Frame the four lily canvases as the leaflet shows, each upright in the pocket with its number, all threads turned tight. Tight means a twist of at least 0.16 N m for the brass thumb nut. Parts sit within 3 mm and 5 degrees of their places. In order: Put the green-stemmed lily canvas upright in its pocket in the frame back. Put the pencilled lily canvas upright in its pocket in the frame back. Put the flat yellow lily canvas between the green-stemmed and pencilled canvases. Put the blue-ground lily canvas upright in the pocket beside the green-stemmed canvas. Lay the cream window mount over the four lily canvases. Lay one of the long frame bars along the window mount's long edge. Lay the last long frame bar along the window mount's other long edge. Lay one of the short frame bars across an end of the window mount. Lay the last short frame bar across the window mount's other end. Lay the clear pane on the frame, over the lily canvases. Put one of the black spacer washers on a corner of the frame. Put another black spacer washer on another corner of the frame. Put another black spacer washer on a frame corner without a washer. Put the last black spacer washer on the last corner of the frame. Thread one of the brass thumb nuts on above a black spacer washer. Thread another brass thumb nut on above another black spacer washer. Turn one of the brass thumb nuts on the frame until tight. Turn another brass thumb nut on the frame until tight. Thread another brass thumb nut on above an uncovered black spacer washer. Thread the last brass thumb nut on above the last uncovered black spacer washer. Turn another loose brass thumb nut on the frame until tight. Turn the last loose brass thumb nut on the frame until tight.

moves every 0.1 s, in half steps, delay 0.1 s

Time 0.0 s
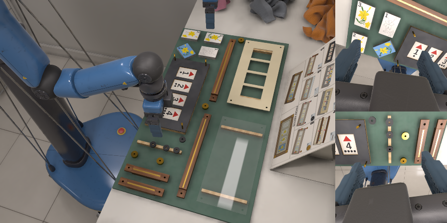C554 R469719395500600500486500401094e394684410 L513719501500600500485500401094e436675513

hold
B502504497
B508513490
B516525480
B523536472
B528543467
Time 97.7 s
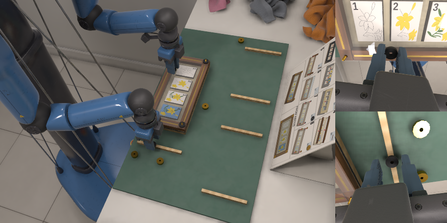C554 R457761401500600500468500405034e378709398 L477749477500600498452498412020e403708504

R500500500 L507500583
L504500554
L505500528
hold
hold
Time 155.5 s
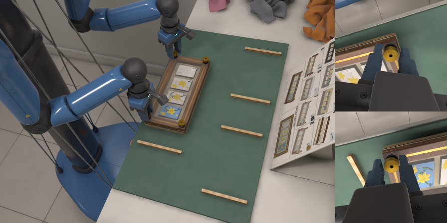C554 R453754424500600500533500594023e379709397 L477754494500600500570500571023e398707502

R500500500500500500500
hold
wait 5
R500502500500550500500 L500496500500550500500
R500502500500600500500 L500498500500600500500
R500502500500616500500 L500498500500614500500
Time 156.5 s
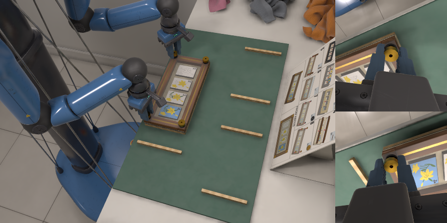C554 R453754424500600500565500576022e379709398 L477754494500600500591500540023e398707502

R500502500500616500500 L500496500500616500500
R500502500500616500500 L500496500500616500500
R500502500500618500500 L500498500500616500500
R500502500500618500500 L500496500500618500500
R500502500500618500500 L500496500500618500500
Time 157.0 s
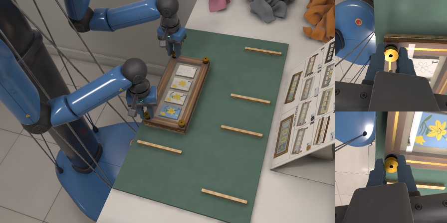C554 R453754424500600500597500475022e379709397 L476754494500600500577500436023e398707502

R500502500500618500500 L500498500500616500500
R500502500500618500500 L500496500498616501500
R500502500500618500500 L500496500498618501500
R500502500498618501500 L500498500500618500500
R500502500498618501500 L500498500500616500500
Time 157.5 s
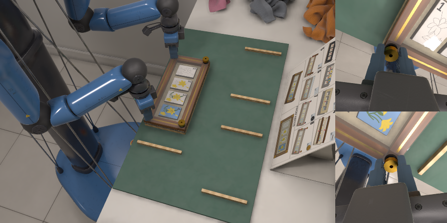C554 R453754424500600500520500402022e379709398 L476754494500600500475500403023e398707502

R500502500499616498500 L500498500500616500500
R500502500499616498500 L500498500500616500500
R500502500500618500500 L500498500500616500500
R500502500500618500500 L500498500500618500500
R499502498500618500500 L500498500500618500500
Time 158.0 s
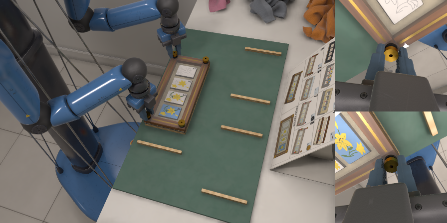C554 R453754424500600500420500440022e379709397 L477754494500600500402500480023e398707502

R499502498500618500500 L499498498500616500500
R499502498500616500500 L499498498500616500500
R499502498500616500500 L499498498500618500500
R499502498500618500500 L499498498498618501500
R499502498500618500500 L500498500498616501500
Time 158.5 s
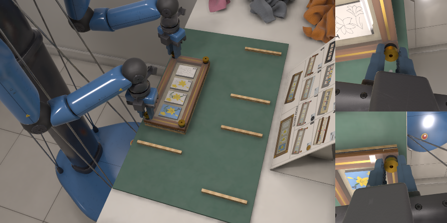C554 R453754424500600500411500545022e379709397 L477754494500600500439500580023e398707502

R499502498500610500510 L498498501500608500510
R499502498498568501507 L498498501500568500507
hold
R500500500500504500500
L500498500
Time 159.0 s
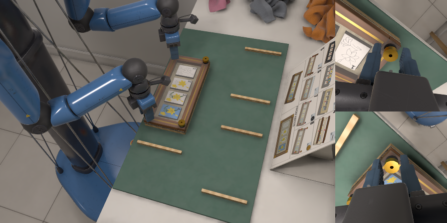C554 R453754424500600500446500584029e379709397 L476754494499600500487500599029e398707502

hold
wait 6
L499502498
hold
hold
hold
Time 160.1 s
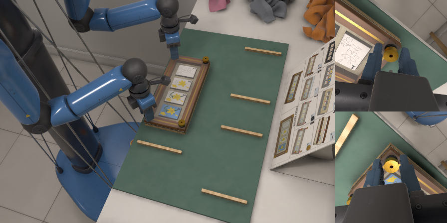C554 R453754424500600500446500584029e379709397 L476754494500600500487500599030e398707502

R500500500500450500500 L500500500500452500500
R499500498500400500500 L500500500500402500500
R500500500500384500500 L500498500500384500500
R498500501500384500500 L500498500500382500500
R498500501500384500500 L500500500500384500500
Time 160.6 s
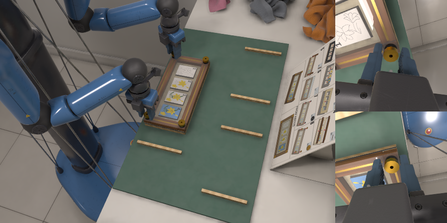C554 R453754424500600500402500518029e379709397 L477754494500600500419500558030e398707502

R500500500500382500500 L500500500500384500500
R500498500500384500500 L498500501500384500500
R500498500501384502500 L500500500500382500500
R500500500501382502500 L500500500501382502500
R500500500500384500500 L500498500501384502500
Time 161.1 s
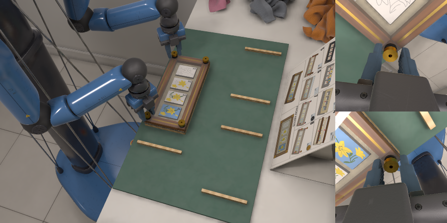C554 R453754424500600500441500419029e379709397 L476754494500600500412500452030e398707502

R500500500500384500500 L500498500500384500500
R500500500500384500500 L500500500500384500500
R500500500500382500500 L500500500500384500500
R500500500500382500500 L500500500500384500500
R500500500500384500500 L500500500500382500500
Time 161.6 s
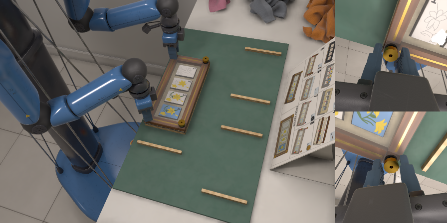C554 R453754424500600500548500412029e379709397 L476754494500600500505500400030e398707502

R500500500500384500500 L500500500500382500500
R500498500500384500500 L500500500500384500500
R500498500500384500500 L500498500500384500500
R500500500500384500500 L500498500500384500500
R500500500500384500500 L500500500500384500500
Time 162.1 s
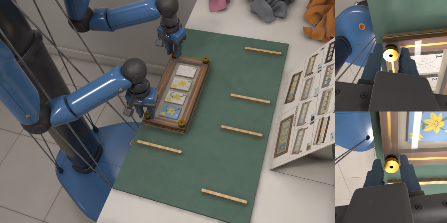C554 R453754424500600500600500504029e379709397 L477754494500600500592500461030e398707502

R500500500500384500500 L500500500500384500500
R500500500500382500500 L500500500500384500500
R500500500500382500500 L500500500500384500500
R500498500500392500481 L500500500500390500480
R500498500500434500500 L500498500500432500500
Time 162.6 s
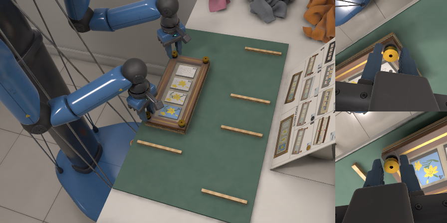C554 R453754424500600500542500591029e379709397 L477754494500600500577500564030e398707502

R500500500500478500500 L498498501500478500500
R500500500500496500500
hold
L499500498500500500500
hold
hold
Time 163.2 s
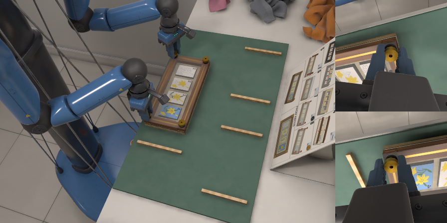C554 R453754424500600500533500595023e379709397 L476754494500600500570500571021e398707502

R500500500500550500500 L500500500500550500500
R500500500500600500500 L500500500500600500500
R500500500500616500500 L499500498500616500500
R500500500500616500500 L499500498500616500500
R500500500500616500500 L499500498500616500500
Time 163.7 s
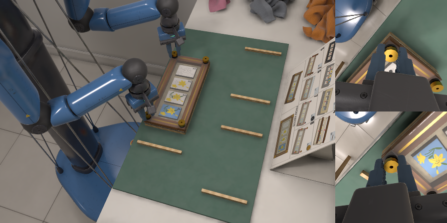C554 R453754424500600500591500541023e379709397 L476754494500600500600500497021e398707502

R500500500500616500500 L499500498500618500500
R500500500500616500500 L499500498500618500500
R500500500500618500500 L499500498500616500500
R500500500500618500500 L499500498500616500500
R500500500498616501500 L497500499500618500500
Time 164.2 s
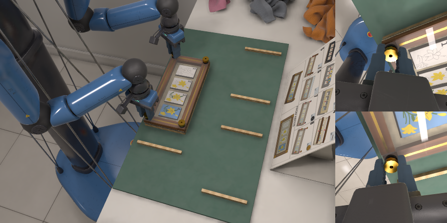C554 R453754424500600500576500435023e378709397 L477754494500600500541500409021e398707502

R500500500498616501500 L497500499500618500500
R500500500500618500500 L497500499500616500500
R500500500499618498500 L497500499501616502500
R500500500499616498500 L498500501501616502500
R500500500500616500500 L498500501500616500500
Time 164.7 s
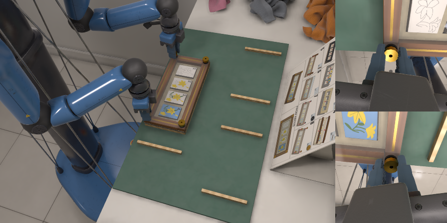C554 R453754424500600500475500403023e379709397 L477754494500600500436500423021e398707502

R500500500500616500500 L498500501500618500500
R499500498500616500500 L498500501500618500500
R499500498500618500500 L498500501500616500500
R499500498498618501500 L498500501500616500500
R499500498498618501500 L500500500500618500500
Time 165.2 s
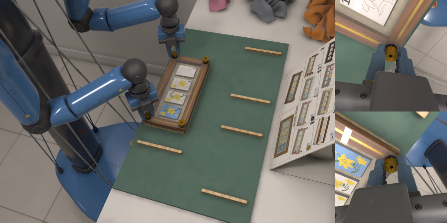C554 R453754424500600500402500480023e379709397 L476754494500600500403500524021e398707502

R499500498500618500500 L500500500500618500500
R499500498500616500500 L500500500500616500500
R499500498498616501500 L500500500500616500500
R499500498498610501510 L500500500500608500510
R499500498500566500506 L500500500500566500508
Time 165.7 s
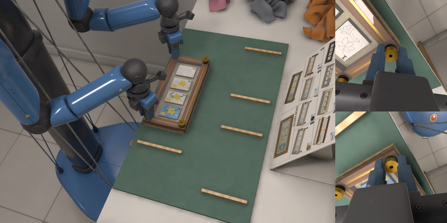C554 R453754424500600500438500578023e379709397 L476754494500600500477500597021e398707502

R499500498500522500500 L500500500500524500500
hold
hold
hold
hold
hold
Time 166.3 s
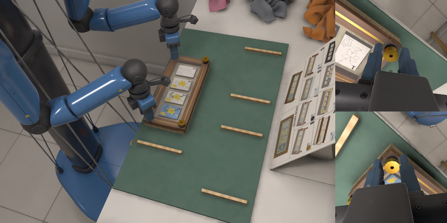C554 R453754424500600500446500584029e378709397 L476754494500600500487500599029e398707502

R501498502500450500500 L500500500500450500500
R500498500500400500500 L500500500500400500500
R500500500500386500500 L500500500500384500500
R500500500500384500500 L500500500500384500500
R500500500500384500500 L500500500500384500500
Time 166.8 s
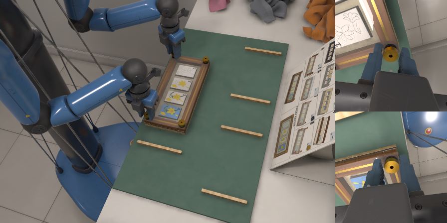C554 R453754424500600500402500517029e379709397 L476755494500600500419500558029e398707502

R498500501500384500500 L500498500500384500500
R498500501500382500500 L500498500500384500500
R500500500500382500500 L500500500501382502500
R500500500500384500500 L500500500501382502500
R500500500501384502500 L500500500500384500500
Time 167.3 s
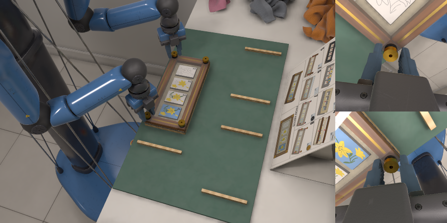C554 R453754424500600500441500419029e378709397 L477754494500600500412500452029e398707502

R500498500501384502500 L498500501500384500500
R500498500500384500500 L498500501500384500500
R500500500500382500500 L500498500500384500500
R500500500500382500500 L500498500500382500500
R500500500500384500500 L500500500500382500500
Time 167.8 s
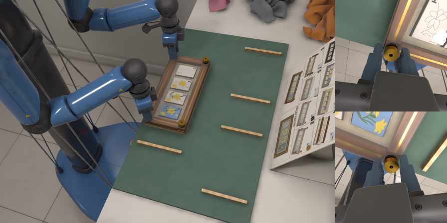C554 R453754424500600500547500412029e379709397 L476754494500600500505500400029e398707502

R500500500500384500500 L500500500500384500500
R500500500500384500500 L500500500500384500500
R500498500500382500500 L500500500500382500500
R500498500500382500500 L500500500500382500500
R500500500500384500500 L500500500500384500500
